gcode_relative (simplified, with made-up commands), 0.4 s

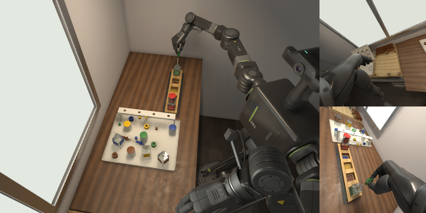R 162 -764 233, 4 7 -100, 94 33 6, 0, tips 16 36 124, 16 58 125, 7 45 63, -10 42 56, -22 42 51. L 478 234 561, 0 0 -100, -100 0 0, 96, tips 15 12 123, 21 -106 124, 4 -106 125, -13 -107 122, -28 -104 102. Base. Camera 618 339 1154, -17 -59 -79, -96 28 0

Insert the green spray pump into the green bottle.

T1 G91 G1 X0.6 Y-0.1 Z-10.5 A0.0 B0.0 C0.0 S0.0
